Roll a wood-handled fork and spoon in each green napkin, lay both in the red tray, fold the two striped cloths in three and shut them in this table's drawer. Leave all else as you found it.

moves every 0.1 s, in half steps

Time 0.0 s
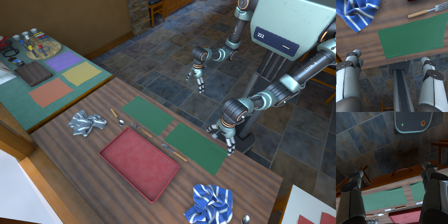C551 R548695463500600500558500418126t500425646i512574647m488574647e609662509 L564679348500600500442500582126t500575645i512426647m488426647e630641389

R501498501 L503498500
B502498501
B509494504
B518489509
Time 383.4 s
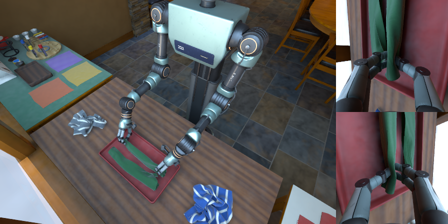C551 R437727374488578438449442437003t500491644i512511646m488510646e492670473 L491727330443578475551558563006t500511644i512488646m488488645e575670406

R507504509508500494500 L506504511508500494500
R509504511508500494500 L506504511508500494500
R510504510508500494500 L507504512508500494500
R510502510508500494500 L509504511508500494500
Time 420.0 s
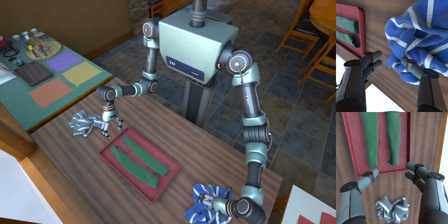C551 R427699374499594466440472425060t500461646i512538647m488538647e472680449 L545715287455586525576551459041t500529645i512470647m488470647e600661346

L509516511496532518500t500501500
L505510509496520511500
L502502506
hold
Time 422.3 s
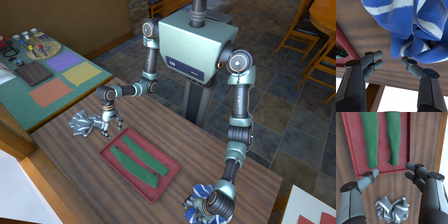C551 R427699374499594466440472425060t500461646i512538647m488538647e472680449 L528722280468595502559521422040t500529645i512472647m488472646e584668350

L496504501
hold
hold
L501508502
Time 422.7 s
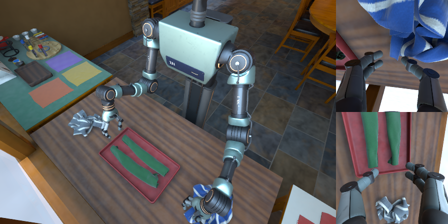C551 R427699374499594466440472425060t500461646i512538647m488538647e472680449 L528723280469595499558518421040t500529645i512472647m488472646e584668351

L502516503
L502520503
L502518503
L500516503t500499500
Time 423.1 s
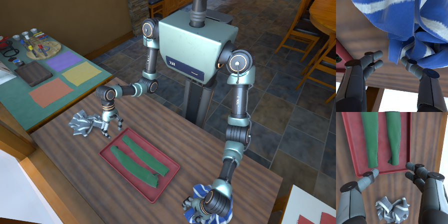C551 R427699374499594466440472425060t500461646i512538647m488538647e472680449 L528727280469595499558519421040t500529645i512472647m488472646e583669352

L500512503
L500510503t500496499i500503499m500503499
L500506503t500498500i500503500m500502500
L498504504t500495499i500504499m500504499
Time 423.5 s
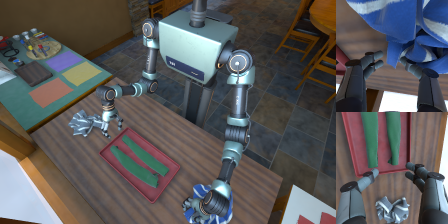C551 R427699374499594466440472425060t500461646i512538647m488538647e472680449 L528730280469595499558519421036t500527645i512474646m488474646e582669352

Lt500498501i500502501m500502501
L497500505t500497500i500503500m500502500
L495498507t500492498i500507499m500507499
L495498507t500498500i500502500m500502500
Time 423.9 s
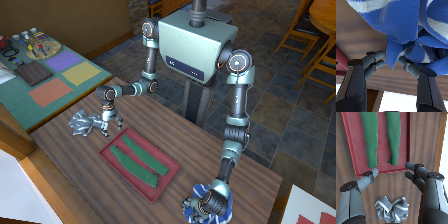C551 R427699374499594466440472425060t500461646i512538647m488538647e472680449 L527731281469595499558519421029t500523645i512478646m488477646e582669352

L495498507t500493499i500505499m500505499
L496498508t500501501i500500501m500500501
L498498507t500495499i500505499m500504499
Lt500492497i500508498m500508498
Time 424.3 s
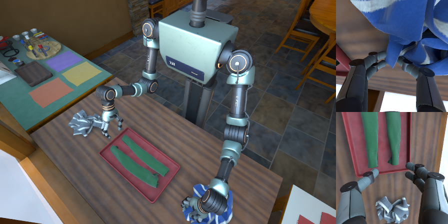C551 R427699374499594466440472425060t500461646i512538647m488538647e472680449 L526731282469595499558519421022t500519644i512481646m488480646e582670353

Lt500494498i500506498m500506498
L500498503t500496499i500504499m500504499
Lt500500501m500501501
L500500503t500497500i500503500m500503500
Lt500495498i500504499m500504499
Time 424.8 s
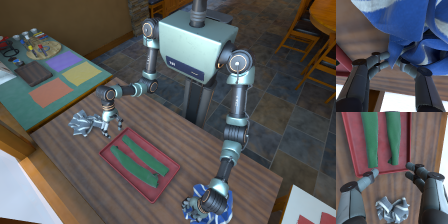C551 R427699374499594466440472425060t500461646i512538647m488538647e472680449 L526731282469595499558519421009t500513643i512487644m488486645e582670353

L501500502t500489496i500509498m500509497
L502498499t500490496i500508497m500509497
L503498498t500489496i500509497m500509497
L503498498i500508497m500507498
